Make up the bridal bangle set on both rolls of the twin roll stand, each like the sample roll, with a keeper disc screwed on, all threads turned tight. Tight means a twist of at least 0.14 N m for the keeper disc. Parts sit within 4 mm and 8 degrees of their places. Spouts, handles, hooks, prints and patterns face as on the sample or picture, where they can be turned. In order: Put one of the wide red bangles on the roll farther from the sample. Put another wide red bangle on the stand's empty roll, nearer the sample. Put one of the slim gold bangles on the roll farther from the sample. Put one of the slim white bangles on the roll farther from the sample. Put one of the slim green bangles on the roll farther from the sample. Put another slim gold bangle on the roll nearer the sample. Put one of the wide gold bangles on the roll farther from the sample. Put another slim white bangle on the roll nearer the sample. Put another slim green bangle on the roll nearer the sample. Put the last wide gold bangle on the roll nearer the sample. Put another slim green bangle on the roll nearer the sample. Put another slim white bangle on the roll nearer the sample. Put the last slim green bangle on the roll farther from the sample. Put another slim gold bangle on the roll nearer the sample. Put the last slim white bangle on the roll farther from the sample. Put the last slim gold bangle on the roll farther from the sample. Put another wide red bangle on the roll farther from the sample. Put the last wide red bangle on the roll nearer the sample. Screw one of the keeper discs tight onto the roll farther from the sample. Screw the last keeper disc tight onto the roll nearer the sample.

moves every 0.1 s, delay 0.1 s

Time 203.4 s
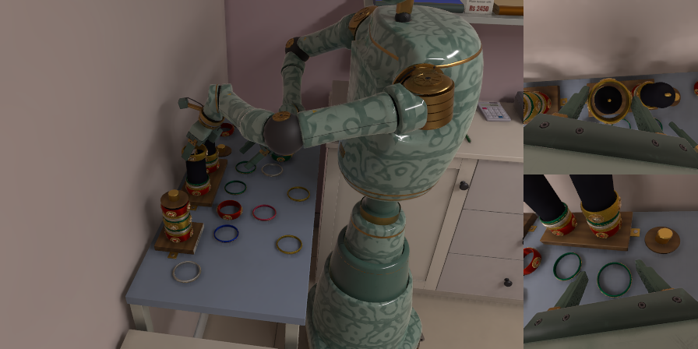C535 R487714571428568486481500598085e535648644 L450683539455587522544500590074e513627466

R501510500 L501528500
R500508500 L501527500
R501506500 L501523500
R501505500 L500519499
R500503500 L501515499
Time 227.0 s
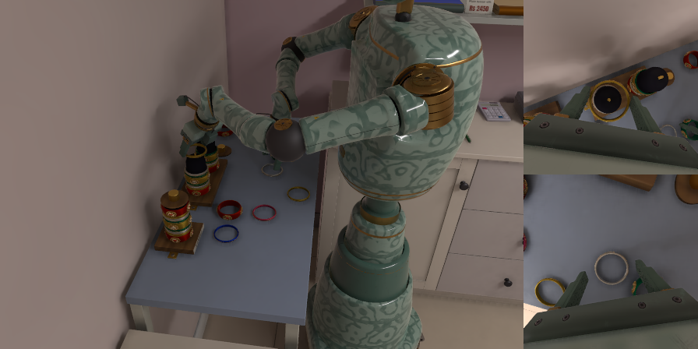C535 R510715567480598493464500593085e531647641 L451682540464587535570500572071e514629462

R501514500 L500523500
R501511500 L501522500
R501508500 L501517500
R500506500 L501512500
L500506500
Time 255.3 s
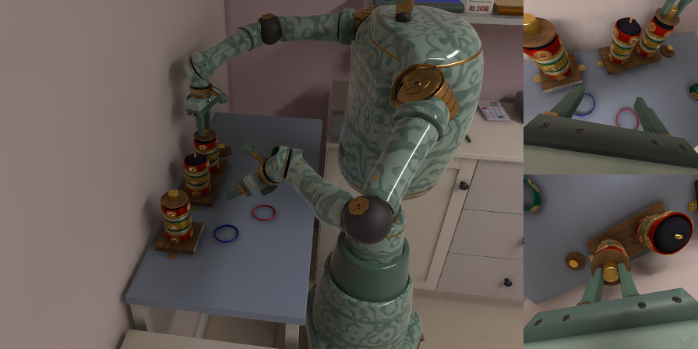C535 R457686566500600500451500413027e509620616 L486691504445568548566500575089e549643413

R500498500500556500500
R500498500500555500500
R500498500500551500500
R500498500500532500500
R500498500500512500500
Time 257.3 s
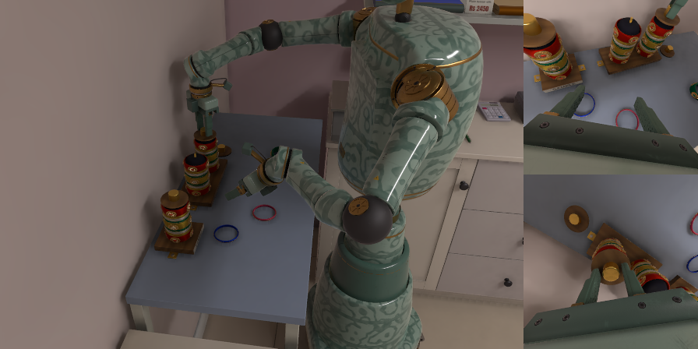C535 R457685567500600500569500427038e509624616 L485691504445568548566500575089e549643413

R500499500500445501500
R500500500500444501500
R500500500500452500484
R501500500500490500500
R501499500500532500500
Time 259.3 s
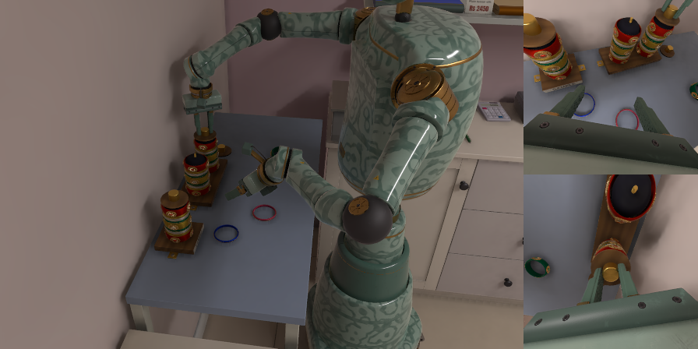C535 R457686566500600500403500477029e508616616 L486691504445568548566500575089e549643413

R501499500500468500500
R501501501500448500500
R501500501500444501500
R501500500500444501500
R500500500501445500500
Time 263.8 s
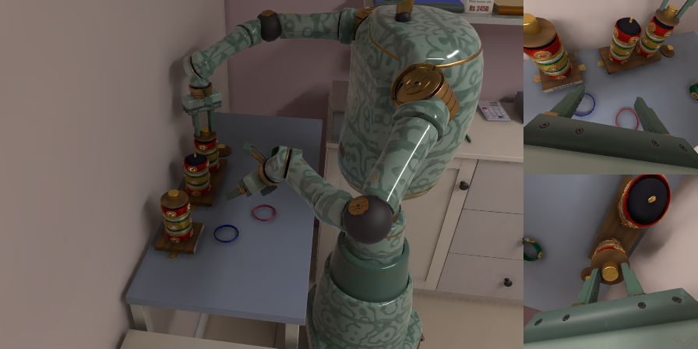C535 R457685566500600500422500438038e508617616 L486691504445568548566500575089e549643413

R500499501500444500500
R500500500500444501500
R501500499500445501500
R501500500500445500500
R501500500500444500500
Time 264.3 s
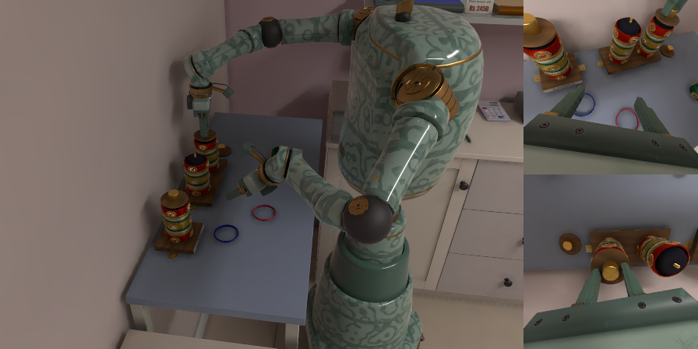C535 R457685566500600500503500400038e509622616 L485691504445568548566500575089e549643413

R500500500500444500500
R500500501501445500500
R501499500500445501500
R501500500500445501500
R500500501500445500500
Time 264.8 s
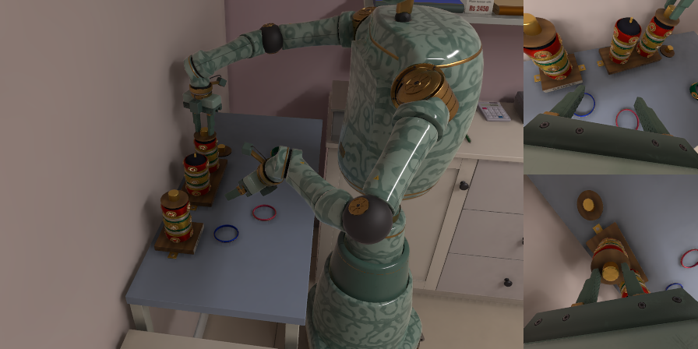C535 R457685566500600500588500452038e510627616 L485691504445568548566500575089e549643413

R501500500500444500500
R501499499500445500500e501504499
R501500500500453501484
R500499500500490501500
R500500501500531500500
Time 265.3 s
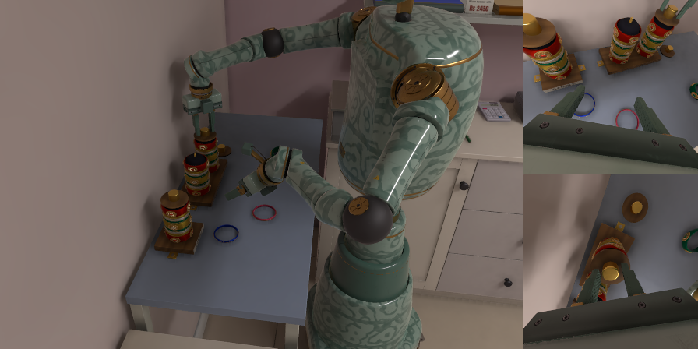C535 R457685566500600500588500547038e510630616 L485691504445568548566500575089e549643413

R500499501500552500500
R500499501500556500500
R500499501500557499492
R500499501500556499500
R501499501500555500500
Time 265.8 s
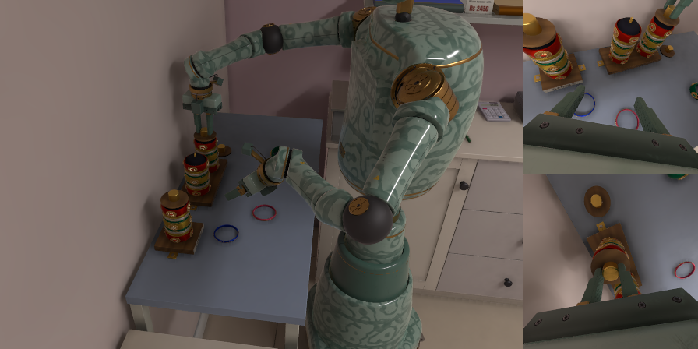C535 R457685566500600500590500457027e510627616 L486691504445568548566500575089e549643413

R501499501500555500500
R501499500500555499500
R501499500500555499500
R501499500500555499500
R501499500500556500500
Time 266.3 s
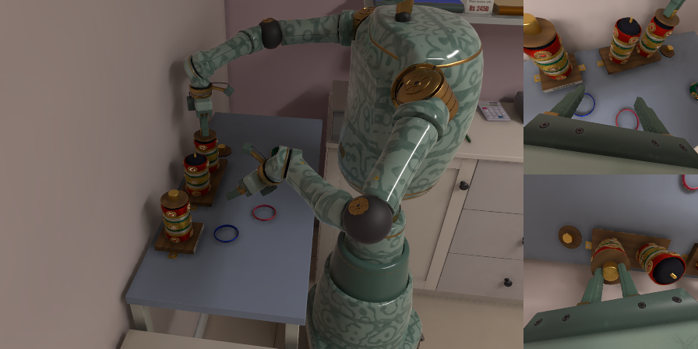C535 R457686566500600500510500401027e509623616 L485691504445568548566500575089e549643413

R501499500500556500500
R501498500500555500500
R501498500500555500500e498487498
R501498500500555500500
R500498500499555500500
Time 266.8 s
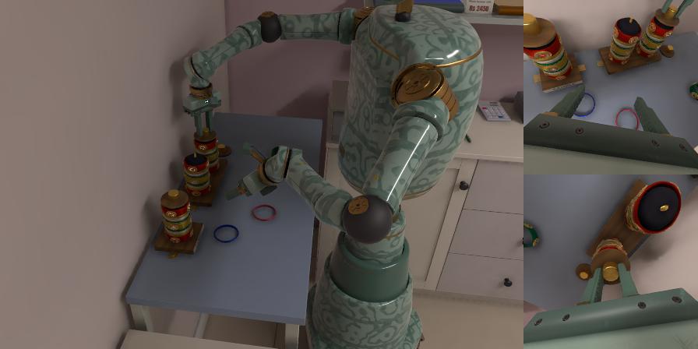C535 R457686567500600500420500441027e508618616 L485691504445568548566500575089e549643414

R500498499499552500500
R500498499500532500500
R500498499500512500500
hold
hold
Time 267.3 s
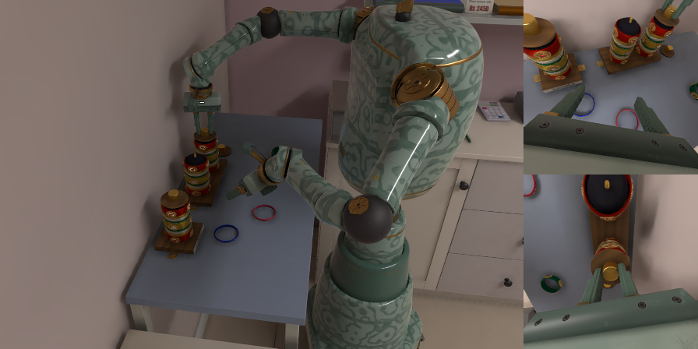C535 R457686567500600500400500497027e508614615 L486691504445568548566500575089e549643414

R500498500500476500511
R501498500500453500500
R501498500500444500500
R501500500500444500500
R500500500500445500500
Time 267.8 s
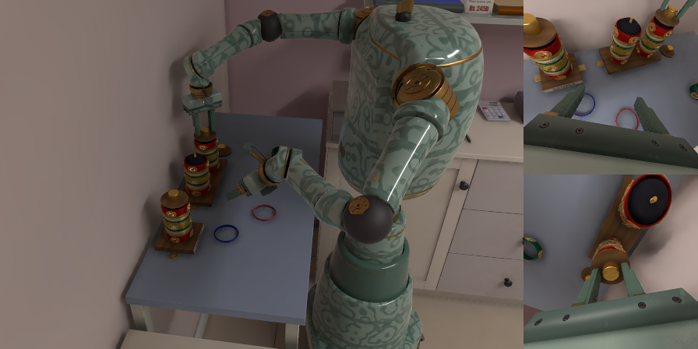C535 R457685566500600500422500437038e508617616 L486691504445568548566500575089e549643414

R500500501500445500500
R500500500500445500500
R501500500500444500500
R501500500500445501500
R501500500500444500500
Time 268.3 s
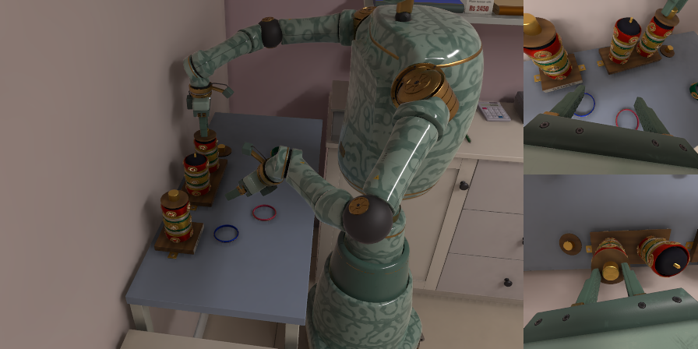C535 R457685566500600500514500401038e509622616 L485691504445568548566500575089e549643414

R500500500500445500500
R500500500500445500500
R501500500500445500500
R501500500500444501500e501505501
R501499500500445501500
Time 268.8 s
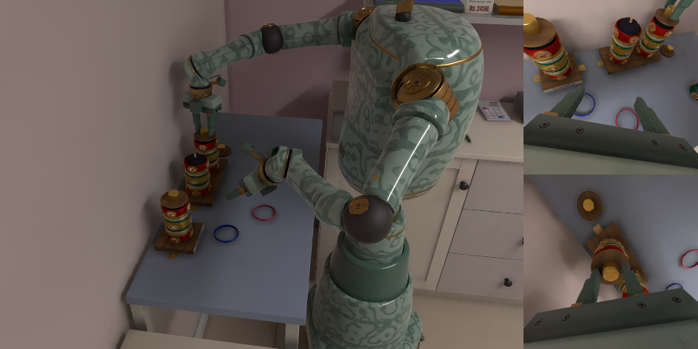C535 R457685566501600500588499452038e510627616 L485691504445568548566500575089e549643414

R500499501500445500500
R500500500500444500500
R500500500500452500484
R501500500500491500500
R501499500500532501500
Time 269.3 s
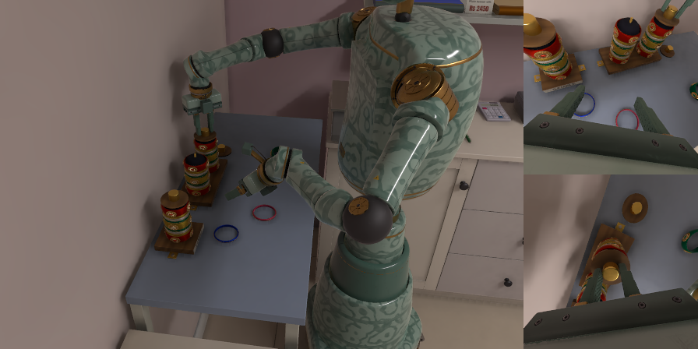C535 R457685566501600500587500549027e510630615 L485691504445568548566500575089e549643413

R501499500500551500500
R501499500500556500500
R501499500500556500493
R501499500500556499500
R501499500500555499504
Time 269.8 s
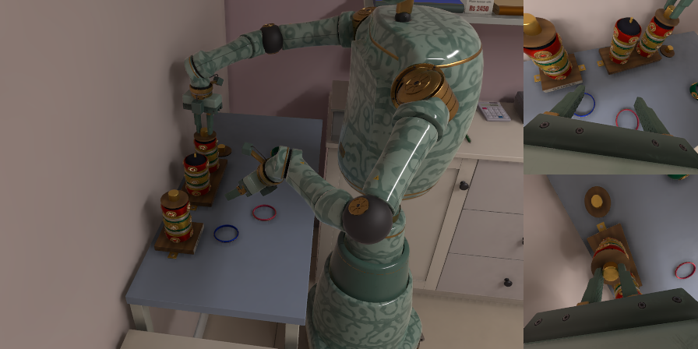C535 R457685566500600500591500458027e510627616 L485691504445568548566500575089e549643413

R501499500500556500500
R501499500500556500500
R501499500500556500500
R500499500500555500500
R500499500499555500500
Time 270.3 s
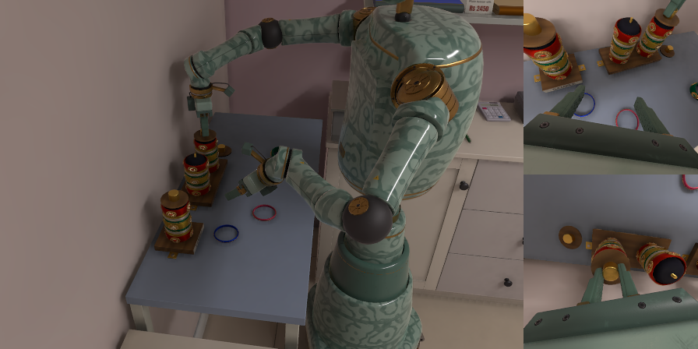C535 R457686566500600500510500400027e509623616 L485691504445568548566500575089e549643413

R500498500499555500500
R500498500500556500500
R500498500500556500500
R500498500500556500500e499487499
R500498500500555500500
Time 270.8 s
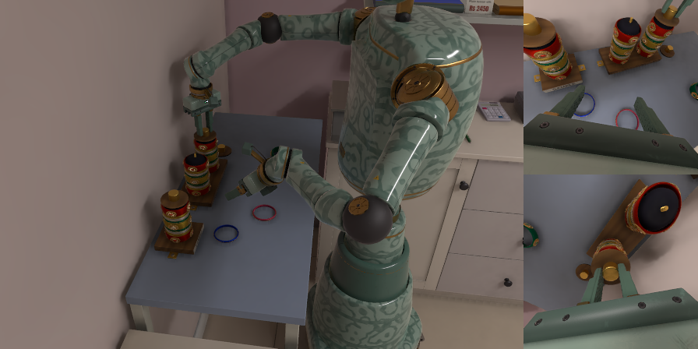C535 R457686566500600500426500433027e509618616 L485691504445568548566500575089e549643413

R500498500500548500511
R500498500500510500500
R501498500500468500500
R501500501500448500500
R501500501500444500500
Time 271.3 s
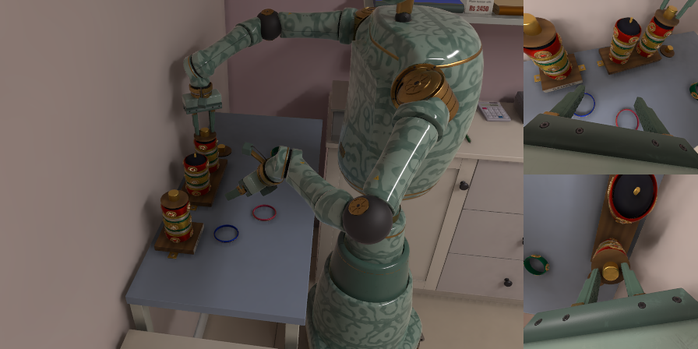C535 R457685566500600500411500455038e508616616 L486691504445568548566500575089e549643413

R501501500500445500500
R501500500500445501500
R500500500500444501500
R500500500500444500500
R500500500500445500500
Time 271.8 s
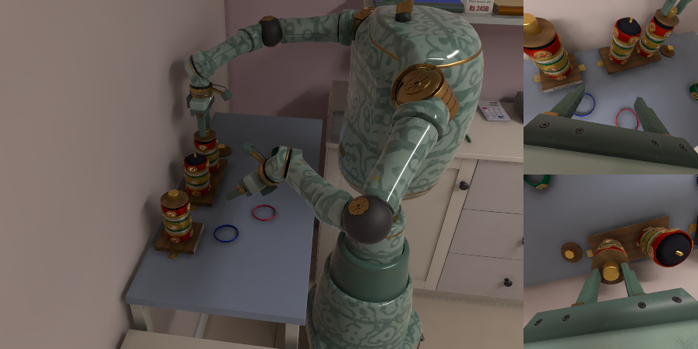C535 R457685566500600500493500400038e509621617 L486691504445568548566500575089e549643413

R501500500500445500500
R501499500500445500500
R501500500500445501500
R500500500500445501500
R500500500501444500500
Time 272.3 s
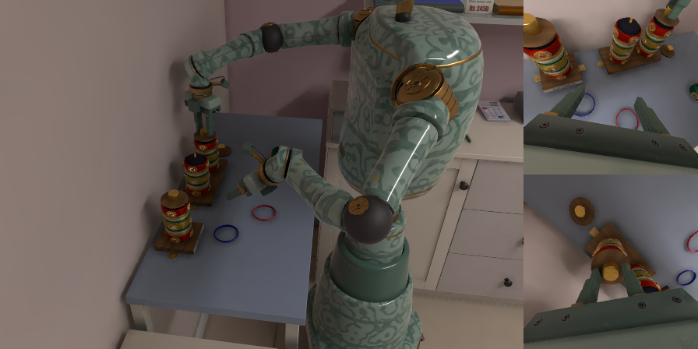C535 R457685566500600499582500443038e510626616 L486691504445568548566500575089e549643413

R500499500501444500500
R501500500500444500500e501504500
R501500500500445501500
R501499501500449501500
R501499501500468500500
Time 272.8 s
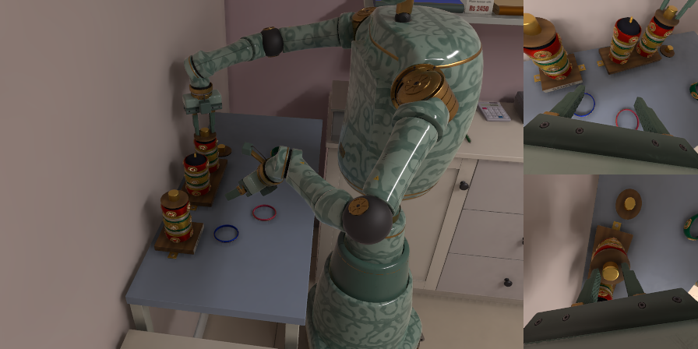C535 R457685566500600500591500541038e510630616 L486691504445568548566500575089e549643413

R500500500500488500500
hold
hold
R500499500500523500484
R500499500500546500500
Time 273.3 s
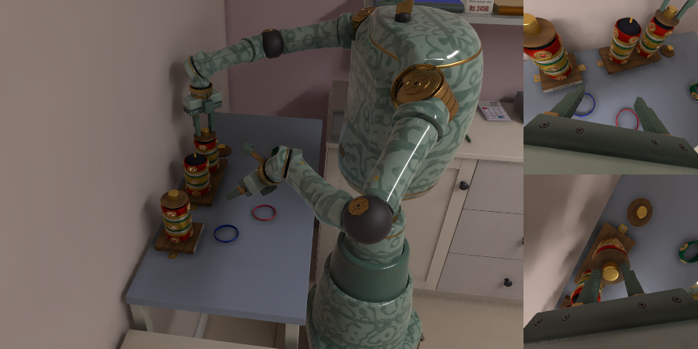C535 R457685566500600500582500558038e510631615 L485691504445568548566500575089e549643413

R500499501500555500500
R501499500500556500500
R500499500500556500500
R500499500500556500492
R500499500500556500500
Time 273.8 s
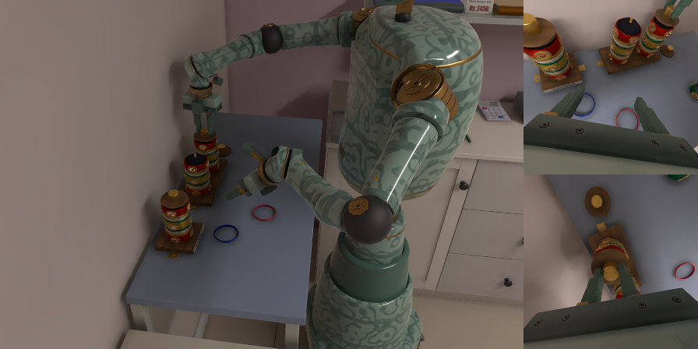C535 R457685566500600500591500458027e510627616 L486691504445568548566500575089e549643413

R500499500500556500500
R500499500500555500500
R500499500499555500500
R500499500499555500500
R500499500500555500500
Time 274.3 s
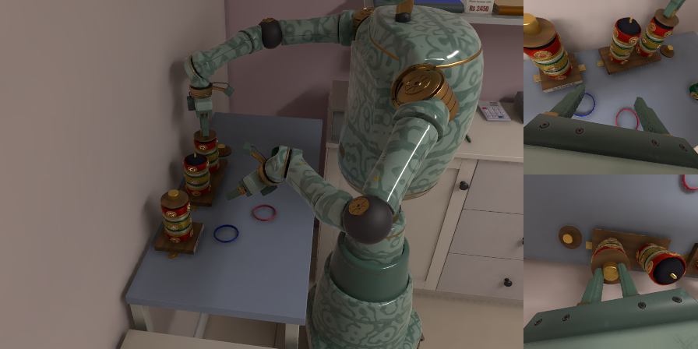C535 R457685566500600500510500401027e509623616 L486691504445568548566500575089e549643413

R500499500500556500500
R500499500500556500500
R500499500500555500500
R500499500500555500500
R500499500500556500500
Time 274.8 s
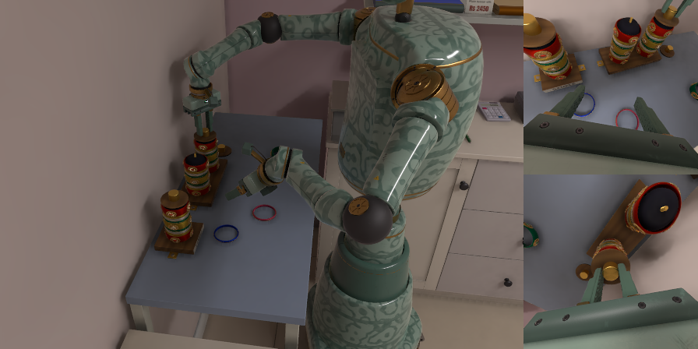C535 R457686566500600500420500440027e508618616 L486691504445568548566500575089e549643413

R500498500500548500511
R500498500500509500500
R501499500500468500500e501502501
R501500501500448500500
R501500500500445501500
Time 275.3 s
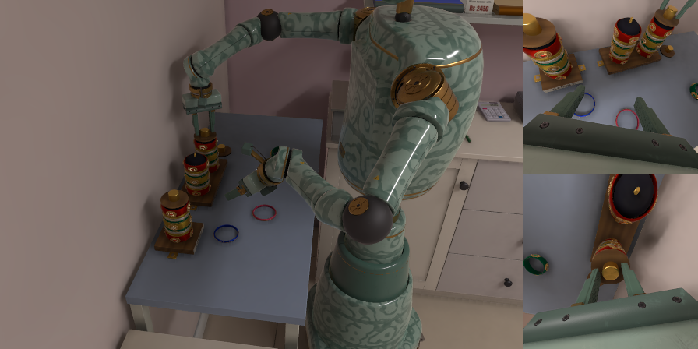C535 R457685566500600500411500455038e508616616 L485691504445568548566500575089e549643413

R501501500500445500500
R500500500500444500500
R500500500500444500500
R501500500500445500500
R501499500500445501500
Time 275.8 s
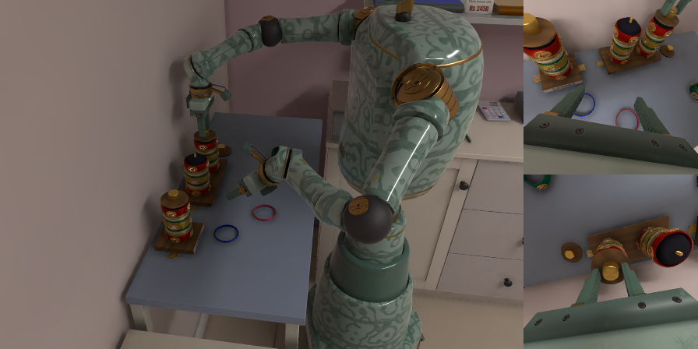C535 R457685566500600500493500400038e509621616 L486691504445568548566500575089e549643414

R501500500500444501500
R500500500500445500500
R500500500501445500500
R500499500500444501500
R501500500500444500500
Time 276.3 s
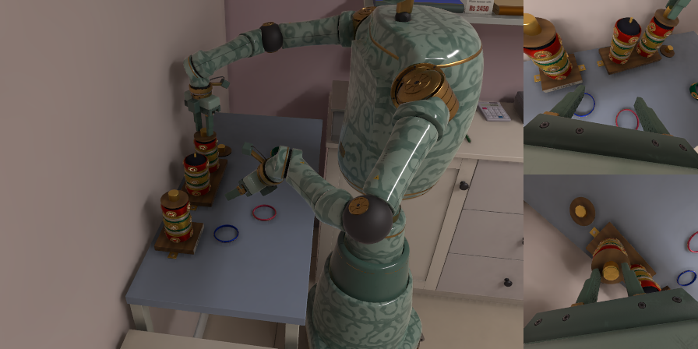C535 R457685566500600500582500443038e510626616 L485691504445568548566500575089e549643414

R501500501500445500500
R501500500500445500500
R500499500500445501500
R500500500500452501480
R500500500500489500500
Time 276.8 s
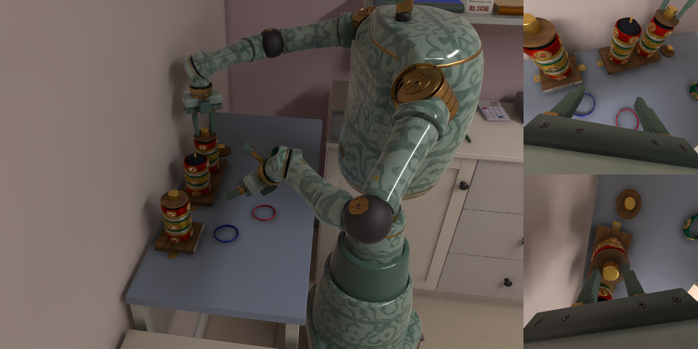C535 R457685566500600500592500540038e510630615 L485691504445568548566500575089e549643414

R501499500500529500500
R501499500500549500500
R501499500500553500500
R500499500500552500500
R500499500500552500500
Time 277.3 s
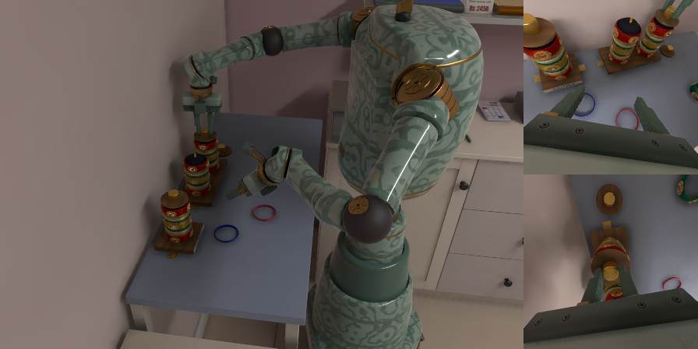C535 R457685566500600500598500482027e510629616 L485691504445568548566500575089e549643414

R500499500500552500500e498489501
R500499500500552499500
R500499500500552499500
R500499500500552500500
R500499500500552500500
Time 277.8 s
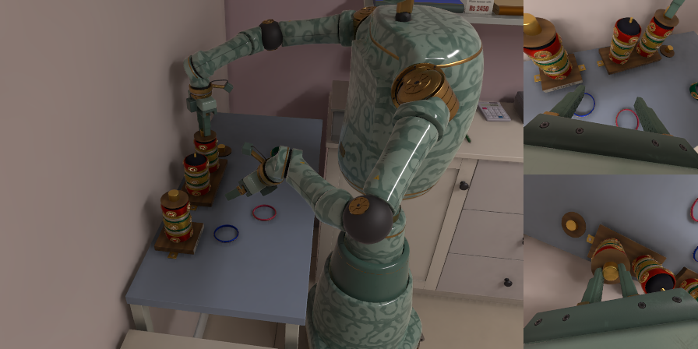C535 R457685566500600500540500408027e509624616 L486691504445568548566500575089e549643414

R500499500500552500500
R500499500500552500500
R500499500500551501500
R500499500500543500500
R501499500500533500500
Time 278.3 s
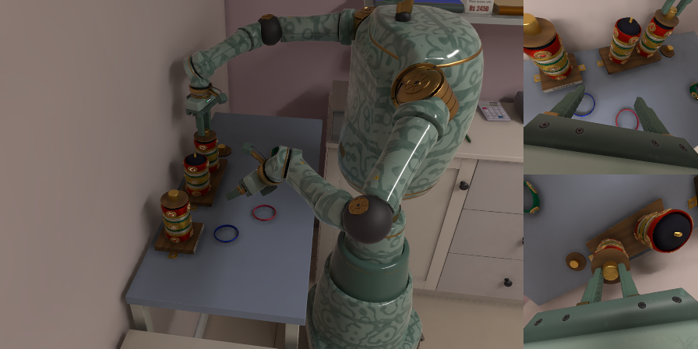C535 R457685567500600500450500413028e509620616 L485691504445568548566500575089e549643414

R501499500500524500500
R500499500500517500500
R500499500500511500500
R500499500500508500500
hold
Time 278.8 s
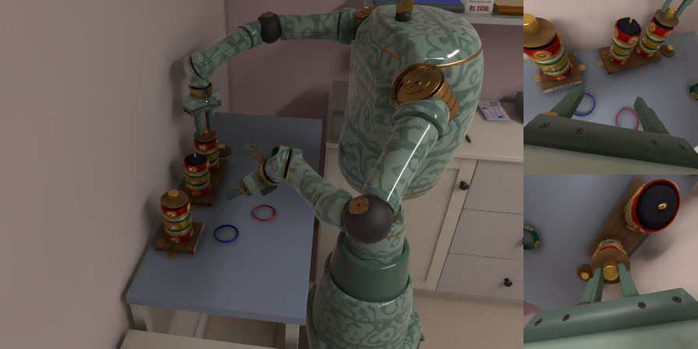C535 R457685567500600500423500436027e508618616 L486691504445568548566500575089e549643414

hold
R501499499500501501521
hold
hold
hold
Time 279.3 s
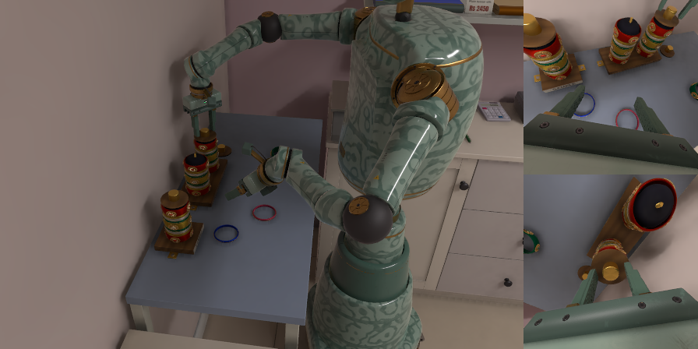C535 R457685566500600500421500438048e508618616 L486691504445568548566500575089e549643414

R500500501500497500500
R500500501500479500500
R501499500500459500500
R501499500500450500500
R500500500500448500500
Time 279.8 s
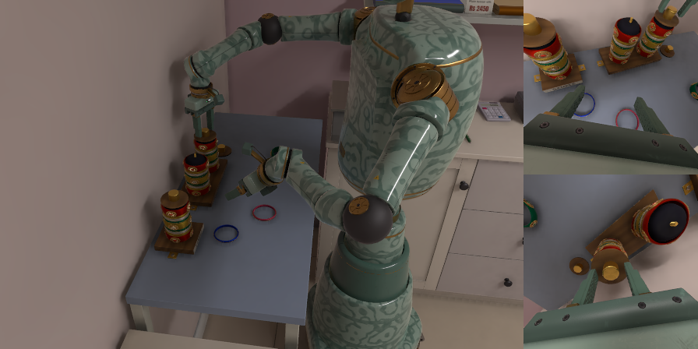C535 R457685566500600500452500412048e509619616 L486691504445568548566500575089e549643414

R500500500500448500500
R501500500500448500500
R501500500500448500500
R500499500500448500500
R500500500500448501500
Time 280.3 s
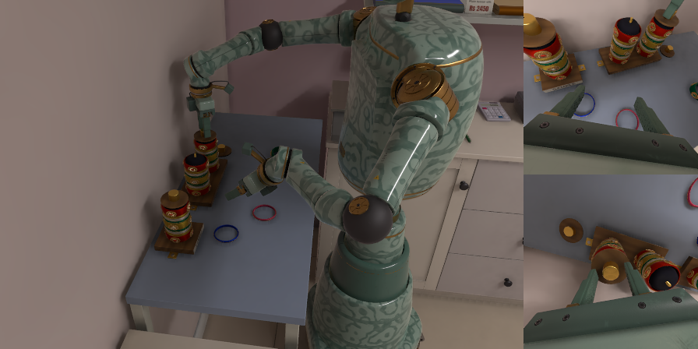C535 R457685566500600500545500411048e509624616 L486691504445568548566500575089e549643414

R501500500500449501500
R501500501501448500500
R500499500501452500500
R500500500500470500500
R501500500500489500500
